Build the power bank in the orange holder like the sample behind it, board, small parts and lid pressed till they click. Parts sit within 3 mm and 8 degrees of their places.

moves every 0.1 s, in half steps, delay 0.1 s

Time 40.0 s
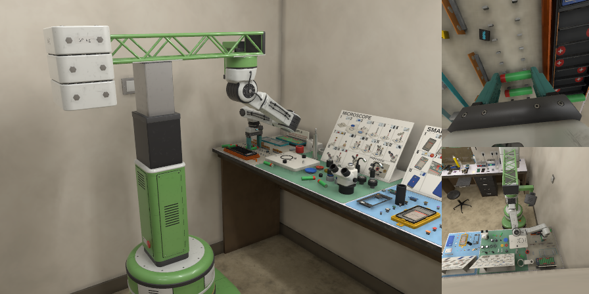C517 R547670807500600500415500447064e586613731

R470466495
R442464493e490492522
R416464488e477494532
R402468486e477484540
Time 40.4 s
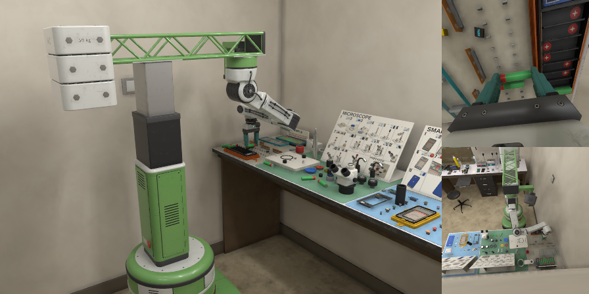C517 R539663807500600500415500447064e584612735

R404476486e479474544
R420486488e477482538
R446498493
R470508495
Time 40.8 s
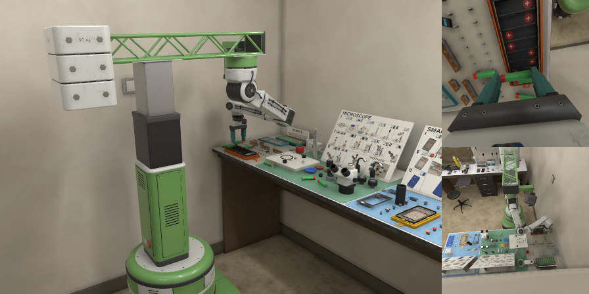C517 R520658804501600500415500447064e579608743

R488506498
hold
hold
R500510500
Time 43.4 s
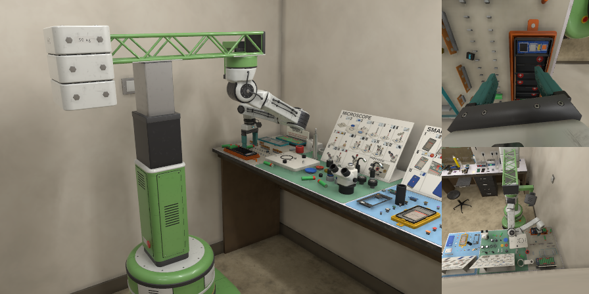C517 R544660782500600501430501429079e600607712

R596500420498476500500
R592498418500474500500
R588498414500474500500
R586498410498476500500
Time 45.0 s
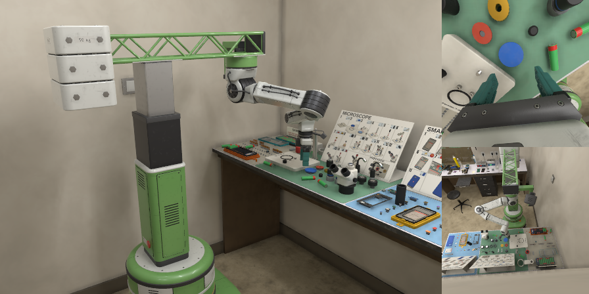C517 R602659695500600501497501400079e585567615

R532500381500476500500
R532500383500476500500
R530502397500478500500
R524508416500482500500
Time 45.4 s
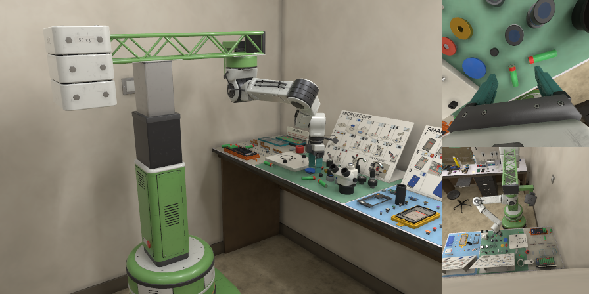C517 R609660670500600500515500401079e571556605

R517512444500488498500
R511512468498494498500
R502508486498496500500
R500504496
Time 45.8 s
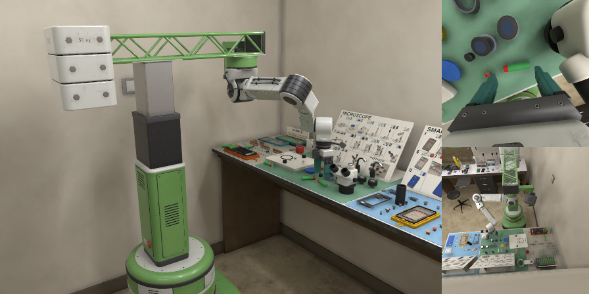C517 R612662659500600500522500403079e568555603

R500500500500500500500
hold
hold
hold
R500512502
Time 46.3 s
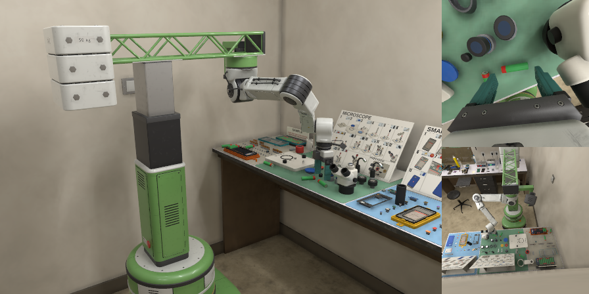C517 R612662659500600500523500403079e568555603

R500526502500502500500
R498530500
R498526498
R500518500
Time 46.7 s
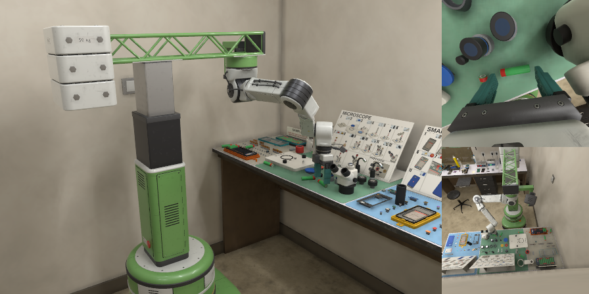C517 R612668659500600500522500402079e569560603

R500512500
R500506500
hold
hold
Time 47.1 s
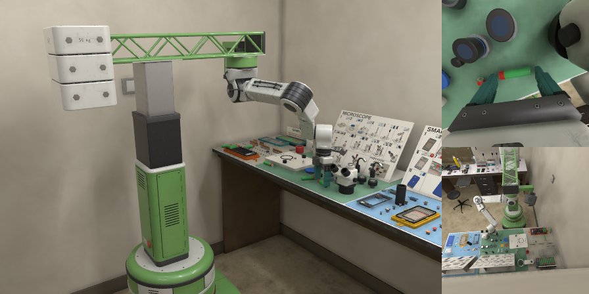C517 R612670659500600500522500402079e569561603

R500498500500500500481
hold
hold
hold
hold
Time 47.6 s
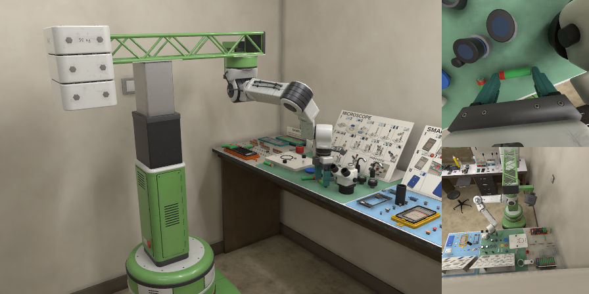C517 R612669659500600500522500402064e569561603

hold
hold
R500500500500500500495
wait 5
R498484500
R498464504
R494448518500494500500
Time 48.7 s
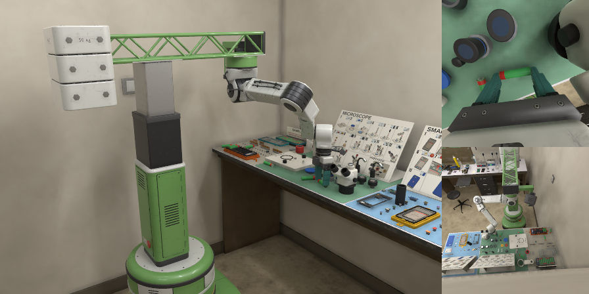C517 R612667659500600500522500402064e569558603

R489444540500488500500e516452514
R481456572500478500500
R474472597500468500500
R470486613500462500500
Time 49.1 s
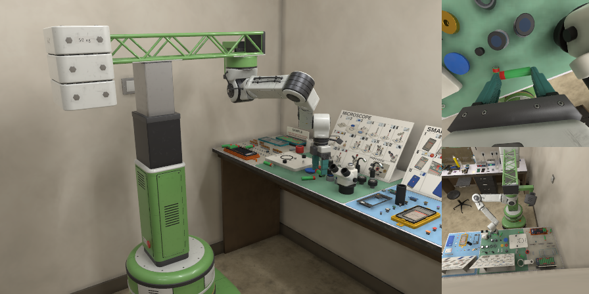C517 R609657670500600500534500406064e576552608

R468496617500462500500
R468500619502462500500
R468500619502462502500
R466500617500462502500
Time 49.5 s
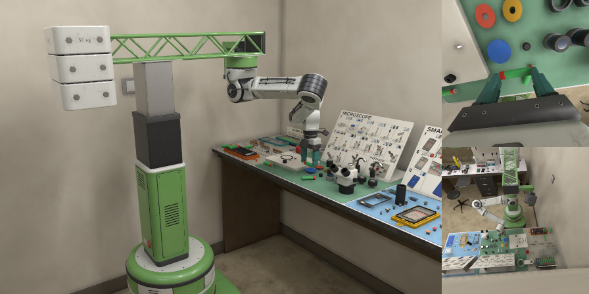C517 R602656695500600500559500419064e593558623

R462500615500462500500
R458498613500462500500
R454498613502460500500
R448498611502460500500
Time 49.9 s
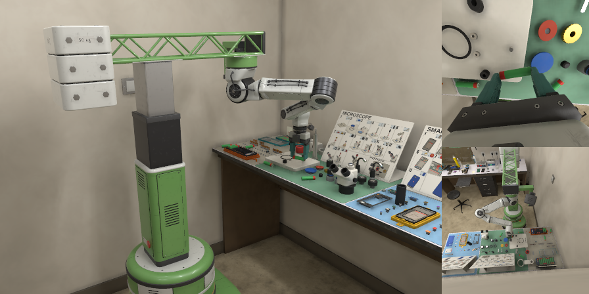C517 R594656720500600500580500439064e608563646

R442498607500460500500
R436500603500460500500
R432500601500460500500
R426500596502460500500
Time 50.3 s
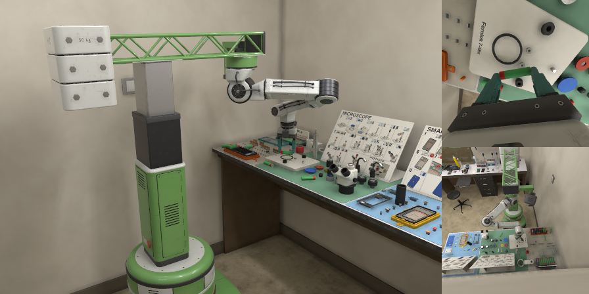C517 R581656743500600500594500466064e615567674

R422498594502462500500
R416498588500462500500
R412498584500462500500
R408498580502460500500e469508627
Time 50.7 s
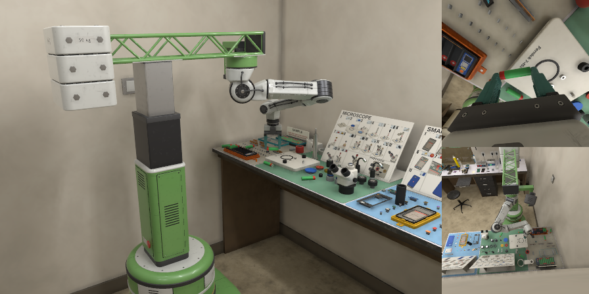C517 R564656763500600500600500495064e614571703

R406500578500462500500e461508623
R404500578500462500500e451508621
R404500576500462502500e444508613
R406498574502462502500e438504605
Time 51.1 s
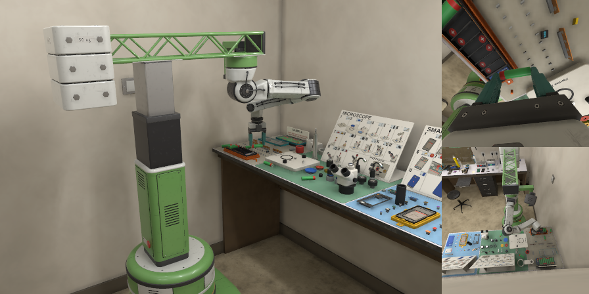C517 R544657781500600499597500524064e604572729

R408500572502464500500
R419504564502468500500
R433506551500474500500
R457510533500484500500
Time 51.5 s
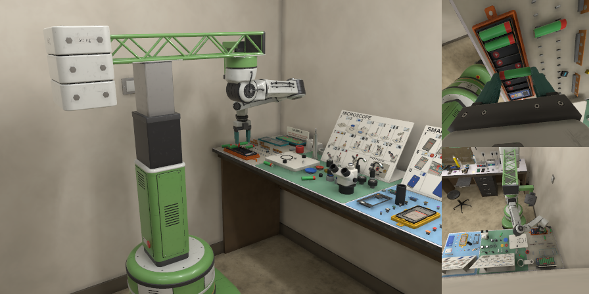C517 R526657795500600500588500547064e590574747

R476512519502490500500
R492508508
R498504502
hold
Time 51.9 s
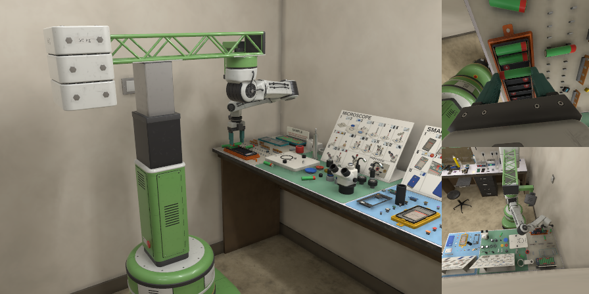C517 R521659799500600500585500553064e587576750

hold
R500510500498500500500
R500520500
R500524500
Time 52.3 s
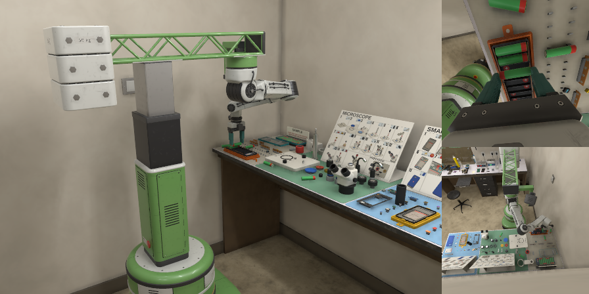C517 R521661799500600500585500553064e587577750

R500522500
R500516500
R500510500500500500510
R500504500500500500508
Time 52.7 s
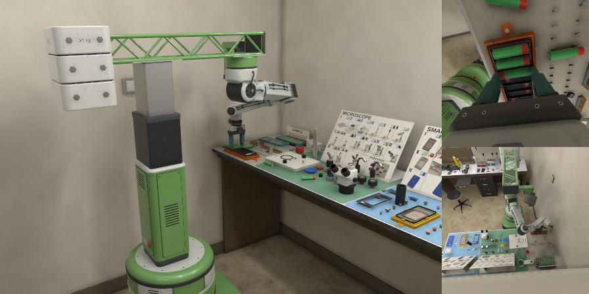C517 R521665799500600500585500553064e586580750

hold
hold
hold
hold
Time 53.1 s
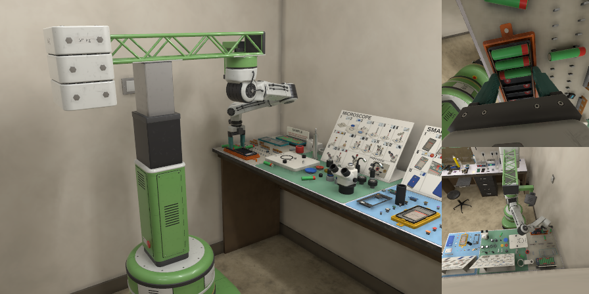C517 R521666799500600500585500553072e586580750

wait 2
R500488498
R500478496500502500500
R510476482500512500500e514480490
R523478464498526498507
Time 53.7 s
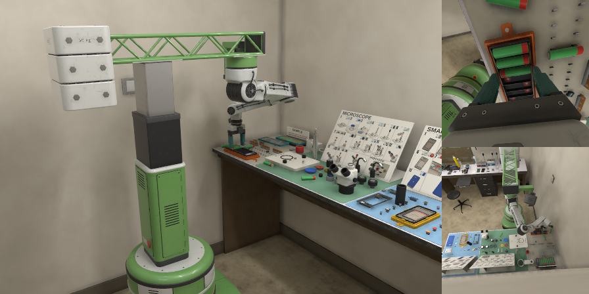C517 R521663799500600500586500552072e588577749

R539484439494542498500
R550490419492556498500
R560494405490566498500
R562496399490570500500
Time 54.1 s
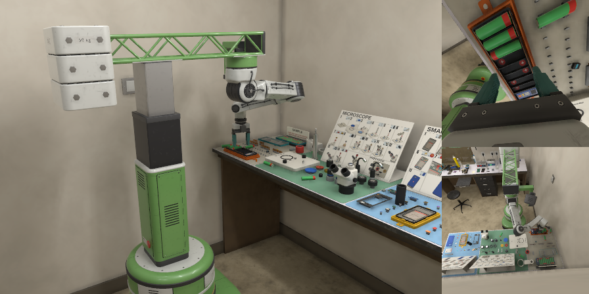C517 R530660784501600495598500520074e598577736

R564498399490570500500e560504397
R564498399490570502500e556500385
R564496399490570502500e551496375
R564496399490570504500e541500363
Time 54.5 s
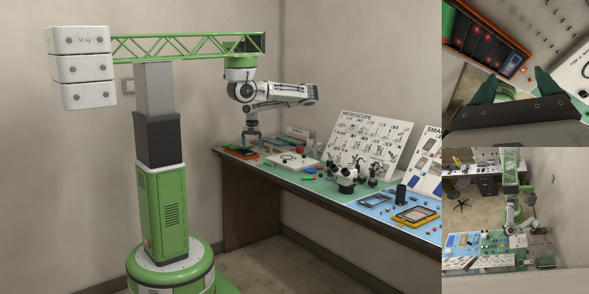C517 R544659762495599489595501468079e611578711

R560496403490566504500
R556500409492562506500
R548502425494552504500
R537508439496542504500
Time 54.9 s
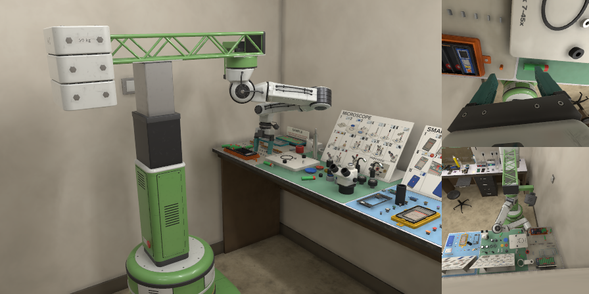C517 R556659742486598488568501427079e615578681

R525512461496526502500
R512512478498514502500
R506508492
hold
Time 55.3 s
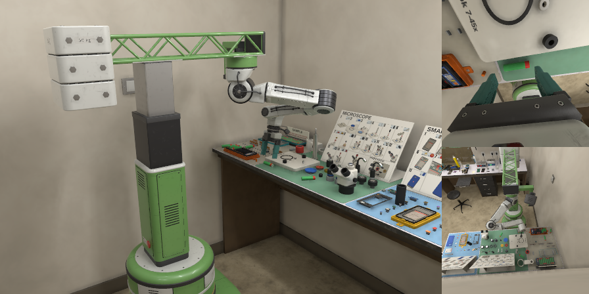C517 R561661735482598489554501416079e614579670

hold
hold
R500514502
R500530502500502498500
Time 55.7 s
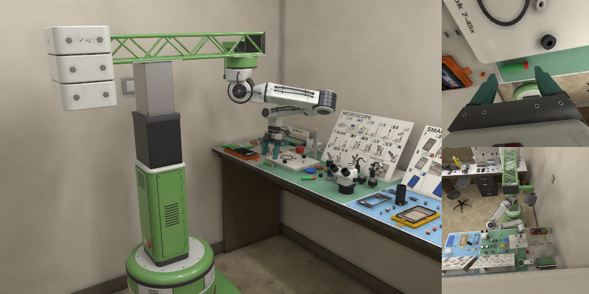C517 R561663735482598489555501416079e614579671

R500534500
R500528500500500500500
R500520500
R500514500
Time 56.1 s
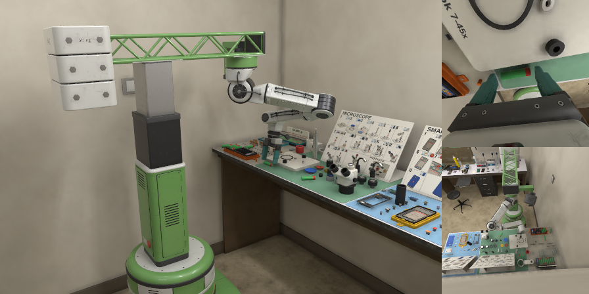C517 R561669735483598489554500416079e613584671

R498508500
hold
hold
R500498500500500500481
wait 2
